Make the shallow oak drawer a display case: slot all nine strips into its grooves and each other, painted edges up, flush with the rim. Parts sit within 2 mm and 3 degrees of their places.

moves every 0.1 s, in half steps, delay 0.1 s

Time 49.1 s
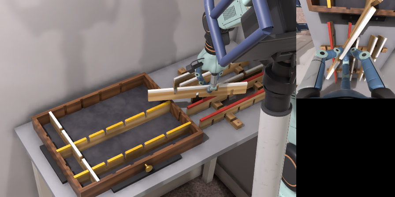C544 R554754530500600501493499600002t500486646i506504645m496504646e582637468

R395498444499536502500
R395500444499538502500
R395502444499538502500
R393502443499538502500
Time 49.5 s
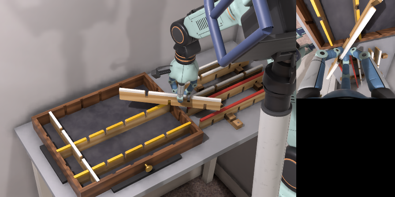C544 R531754518501600502521498598002t500486646i506504645m496504646e575637464

R395504444499538502500
R395504444499538504500
R393506443499538504500
R393508445499538502500
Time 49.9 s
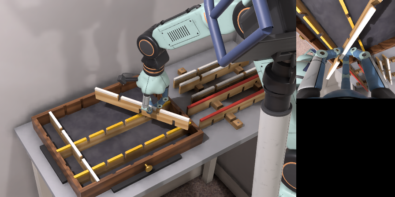C544 R508755505500600502548498588002t500486646i506504645m496504646e566640462

R395510446499538502500
R393510443501538502500
R397510444501536502500
R410512452499532502500
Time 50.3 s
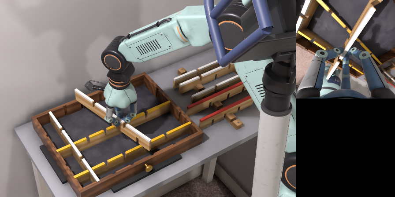C544 R485757492501600503571498571002t500486646i506504645m496504646e553646460

R426512461499526504500
R445512472501520504500
R462512479499514502500
R480508488
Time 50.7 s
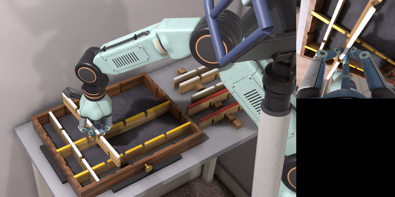C544 R470760484500600503583499556002t500486646i506504645m496504646e543653458

R492502498499502502500
hold
hold
R504504501501502502500
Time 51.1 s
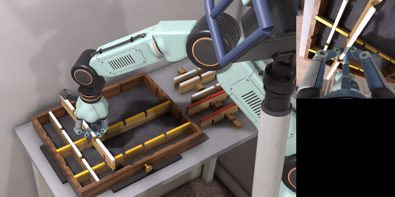C544 R469760484499600502584499555002t500486646i506504645m496504646e541655458

R504510499503504505500
R502514501
R500514500
R500516500
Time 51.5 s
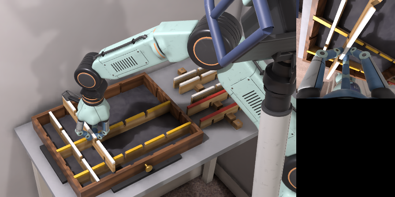C544 R469763484497600503585501553002t500486646i506504645m496504646e541655458

R502514501
R502508499
R503504497
R501504496
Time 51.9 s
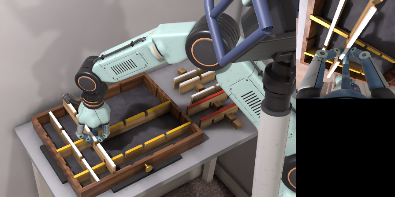C544 R469765483497600503585501553002t500486646i506504645m496504646e541655458

R501506496
R501506498
R500506500
hold
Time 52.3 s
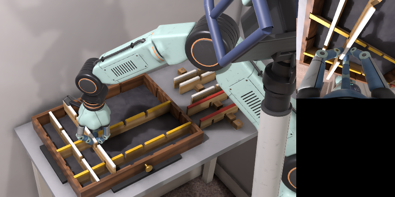C544 R469766483497600503585501553002t500486646i506504645m496504646e540655458

hold
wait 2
R499502504
R496504505
R497508503
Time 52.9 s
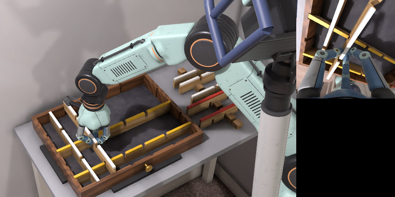C544 R469767483498600503585500553002t500486646i505504645m496504646e540656458

R498512501
R500510500
R501506498
R501504498
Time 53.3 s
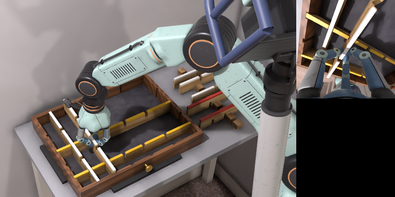C544 R469769483497600503585501553002t500486646i505504645m496504646e539657458

R500506500
R500508500
R499508502
R499506504
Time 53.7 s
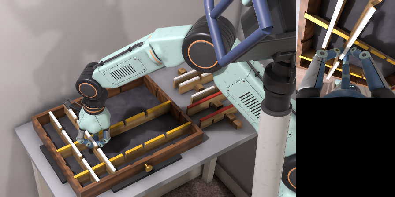C544 R469770483497600503585501553002t500486646i505504645m496504646e539657458

R496506505
R497510503
R497514503
R499514502
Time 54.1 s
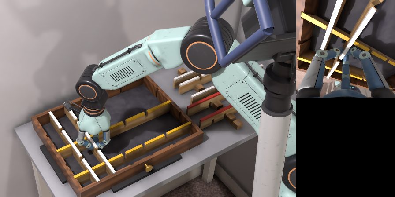C544 R469772483497600503585500553002t500486646i505504645m496504646e538658459

R499512502
R499516502i470482472
R498512501t500521488i476486480m524485479
R500508500t500507497i491495495m509494495
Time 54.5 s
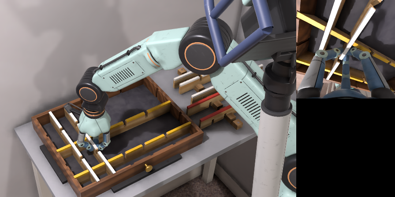C544 R469774483497600503585501553002t500486646i505504645m496504646e537659459

R500506500t500499500i501500500m499500500
Rt500497500i502501500m497501500
Rt500495500i504502500m496502500
Rt500494500i507504500m492504500
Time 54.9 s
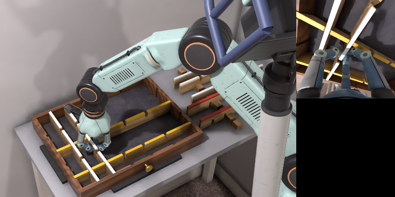C544 R469775483497600503585501553007t500483646i508505646m493505646e537659459

Rt500495500i509504501m492504500
R499498502t500501500i510505501
R499488504i511505502
R499476504i512505503
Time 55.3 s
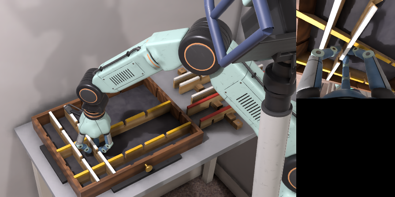C544 R470774483497600503585500553018t500480646i511508644m485509646e538659459

R498462501i512504503
R501454502i503501501
R514446510506494510500i497498500
R527446522511488520500i495498500
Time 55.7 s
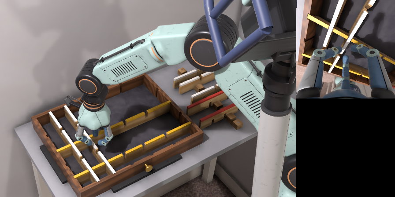C544 R470766484496600504584501554024t500481646i520511647m485510646e540656458

R544444537516480525500
R557446549518474524500i498499500
R570448561524468519500
R582450571527464514500
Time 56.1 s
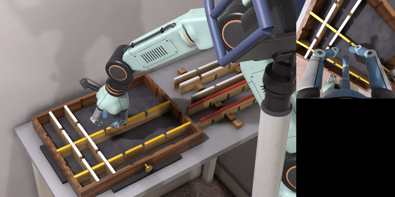C544 R482752495475595516570507571021t500481646i516509647m485510646e561640456

R588458572529464506500
R589464575531462500500
R586472570530464496500
R589480568529466492500
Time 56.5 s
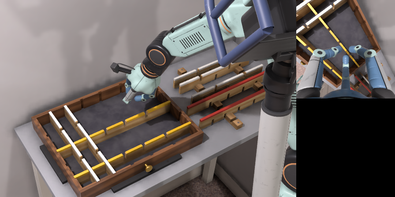C544 R500744512466590528548491587021t500481646i516509647m485510646e576633453

R593486570527464485500
R593492570524464480500
R591498567522466475500
R590504565516466471500
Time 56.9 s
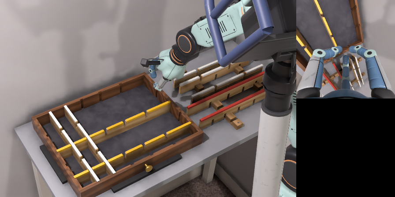C544 R521742527469588536521470593021t500481646i516509647m485510646e583631453

R592510563511466470500
R594518564505466468500
R595526562499464466500
R597532562493464465500
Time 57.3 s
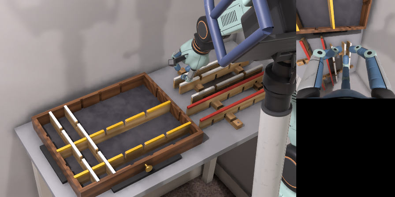C544 R541745541480592533488465593021t500481646i516509647m485510646e584633459

R595540560488462468500
R594548557483462470500
R584550550478468475500
R569552542474472480500
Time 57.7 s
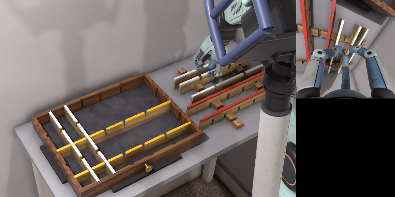C544 R562755553493598517457481588021t500481646i516509647m485510646e584640475

R552554531473478486500
R538554521476484489500
R520534512485492494500
R505510504
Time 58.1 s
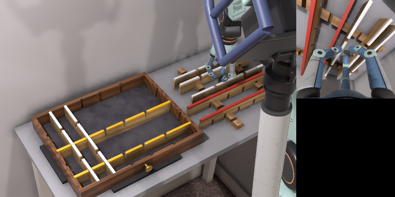C544 R571765557499600501445499584021t500481646i516509647m485510646e584649487

hold
hold
R500520500
R499540502
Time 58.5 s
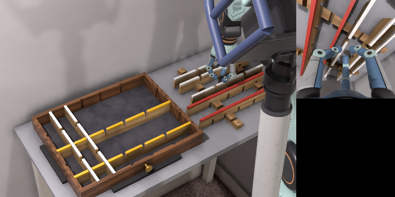C544 R571767557500600500445500584021t500481646i516509647m485510646e584651489

R499540502
R500528500t500504501i495497500m503497501
R501516498
R500510500t500505500i495497500m504497500
